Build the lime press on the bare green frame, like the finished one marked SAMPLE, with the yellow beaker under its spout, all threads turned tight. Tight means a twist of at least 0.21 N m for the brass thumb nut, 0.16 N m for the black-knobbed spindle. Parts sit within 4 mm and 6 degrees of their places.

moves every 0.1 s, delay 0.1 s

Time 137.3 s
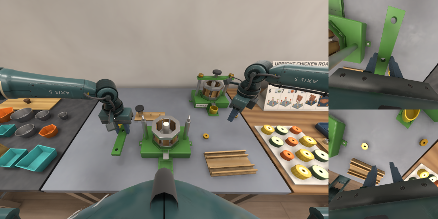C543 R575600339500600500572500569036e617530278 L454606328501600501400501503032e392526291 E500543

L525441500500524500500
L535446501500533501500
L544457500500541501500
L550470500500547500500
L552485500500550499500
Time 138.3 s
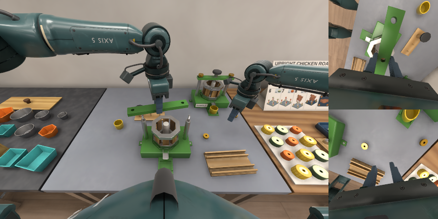C543 R575600339500600500572500570036e617530278 L495575327501600500485500599032e424515304 E500543

L506512500500507500500
L501506500500502500500
L500501500
hold
hold
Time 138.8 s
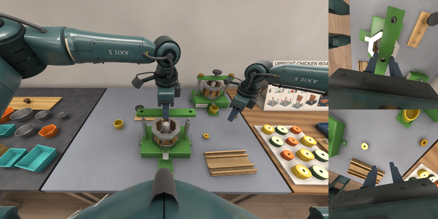C543 R575599339500600500572500570036e617530278 L500581327501600500501500600032e428519306 E500543

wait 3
L500500500
L500502500
L500504500
L500504500
L500504500
L500505500
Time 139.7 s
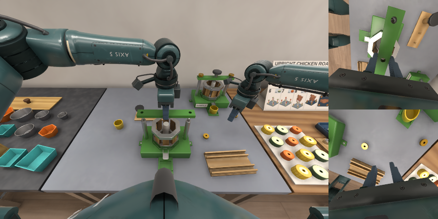C543 R575600339500600500572500569036e617530278 L500582327501600500501500600032e428520306 E500543

L500505500
L500504500
L500504500
L500505499
L500505499
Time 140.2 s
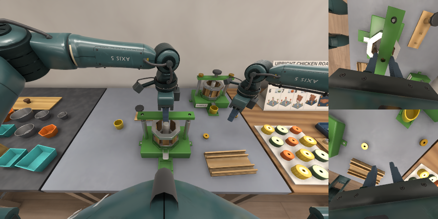C543 R575600339500600500572500570036e617530278 L500585327501600500501500600032e428521307 E500543

L500504500
L500504500
L500504500
L500504500
L500505500
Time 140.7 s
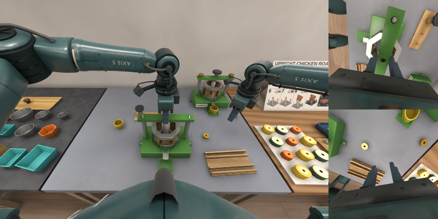C543 R575600339500600500572500570036e617530278 L500588327501600500501500600032e428522307 E500543

L500504500
hold
hold
L500500500500500500512
hold
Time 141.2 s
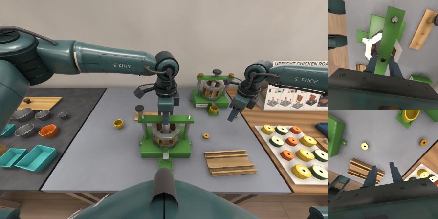C543 R575599339500600500572500570036e617530278 L500590327501600500501500600032e428523307 E500543

hold
hold
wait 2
R507503505500496500510 L500490500
R515508512500490500500 L496480501
R527515521500483500500 L482475503
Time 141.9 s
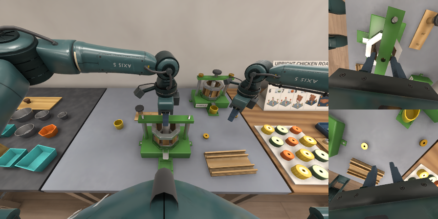C543 R576600340500600500570500571038e617530278 L500588327501600500501500600044e428523307 E500543

R537521528500477500500 L465477505
R542524533500473500500 L450485507
R543526534501472500500 L441493508e452498481
R541526532501474500500 L436500509e451502478
R535525527500478500500 L435505509e453508476
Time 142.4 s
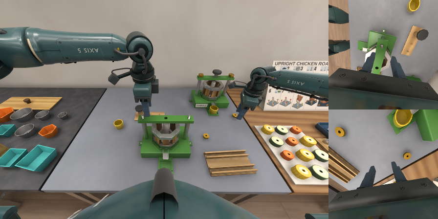C543 R595611354499600500535500594046e613537284 L480579330501600501501499600044e410519301 E500543

R523520518500485500500 L436509508500500501500e458511475
R513515510501491500500 L437511509e461512473
R506507505 L438512509e466511473
L438514509
L438517509
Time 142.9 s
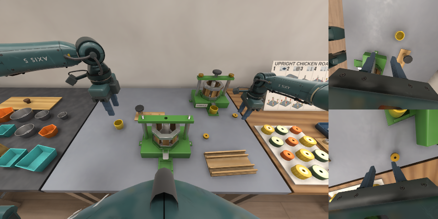C543 R606621363499600500511500599046e607545291 L445583335501600501501499600044e387525287 E500543

R500500500 L439520508
L444523507
L452524507
L467523505
L484517503
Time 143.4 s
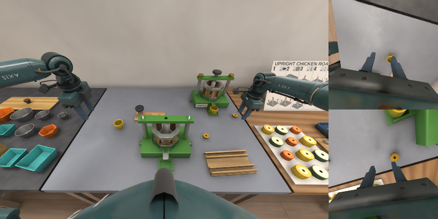C543 R606621363499600501511500599046e607545290 L414595340501600501501499600044e376533275 E500543

L494509501
hold
hold
hold
hold
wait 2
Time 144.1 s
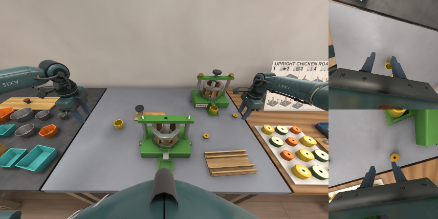C543 R606621363499600501511500599046e607545290 L410599340500600501501499600044e375535274 E500543

L501500501
hold
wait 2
B504500500
B515500500
B526500500
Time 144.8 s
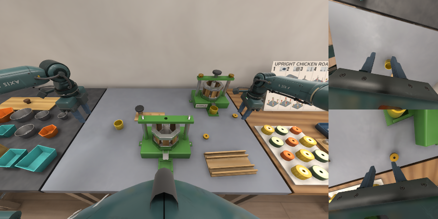C543 R606620363499600501511499599046e607545290 L410599341500600501501499600044e375535274 E500543

L500501502 B528500500
B517500500
hold
hold
hold
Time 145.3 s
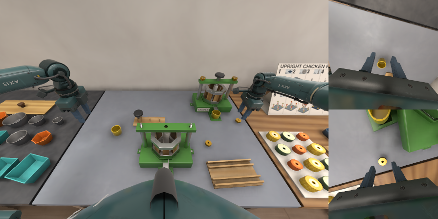C543 R606620363499600500511500599046e607545291 L410599341500600501501499600044e375535275 E500543

hold
hold
hold
hold
hold
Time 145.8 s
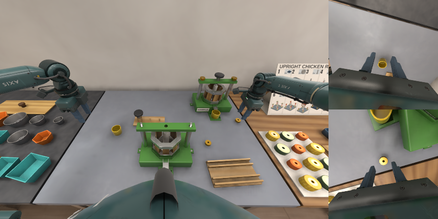C543 R606620363499600501511500599046e607545291 L410599341500600501501499600044e375535274 E500543

R500508500
R501516500
R501523500
R501526500
R500523500
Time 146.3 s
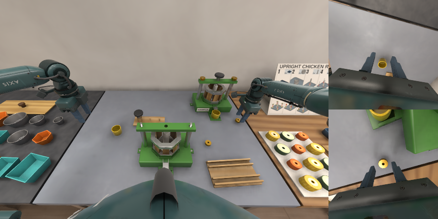C543 R607628363499600500511500599046e606548291 L410599341500600501501499600044e375535274 E500543

R500516500
R501508500
hold
R500500500
hold
R500500500500500500460
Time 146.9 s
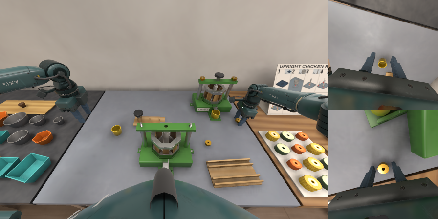C543 R607634363499600501511500599046e604552293 L410599341500600501501499600044e375535274 E500543

R500500500500500500460
R500500500500500500460
R500500500500500500464
hold
hold
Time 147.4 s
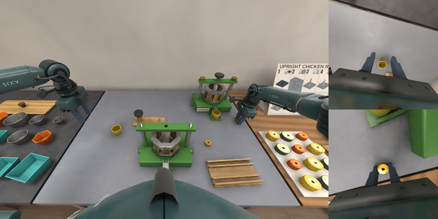C543 R607634363499600501511500599027e604552292 L410599341500600501501499600044e375535274 E500543

R500498500
R499490500
R495481499500497500500
R481471493500489500500
R466465488500480500500
R455464484500474500500
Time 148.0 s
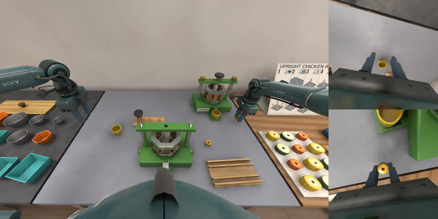C543 R601625361499600501500499600027e607547290 L410599340500600501501499600044e375535274 E500543

R450467482499471500500
R447470480499469500500e502480497
R445472480499469500500
R444473480500468500500
R444475481500468500500
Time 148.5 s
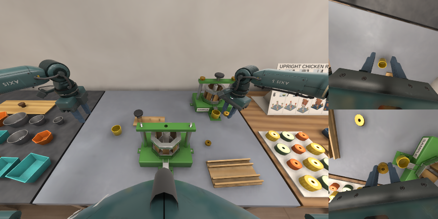C543 R573608351500600500448500585027e610536287 L410599341500600501501499600044e375535274 E500543

R444476480499468501500
R444477480499468500500
R443478480499468500500e479487515
R443478480500467500500e475485516
R443479480500467501500e471487517
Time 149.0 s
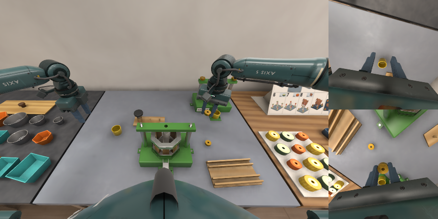C543 R543595340500600500408500540027e603530293 L410599341500600501501499600044e375535274 E500543

R443480479499467500500
R443481480499467500500
R443482480500467500500
R443482479500467501500
R443483479500467501500
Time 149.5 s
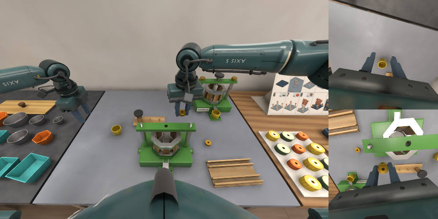C543 R513585329500600500402500479027e585524302 L410599340500600501501499600044e375535274 E500543

R442485480500467500500e452492510
R442488480500467500500e450492507
R448493481500471500500
R458499484500476501500
R473506491500484501500
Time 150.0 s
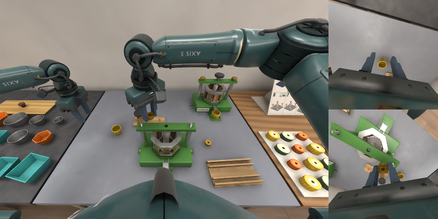C543 R483579319501600500430500428027e560521307 L410599341500600501501499600044e375535274 E500543

R487509497500492501500
R496507499
hold
hold
hold
hold
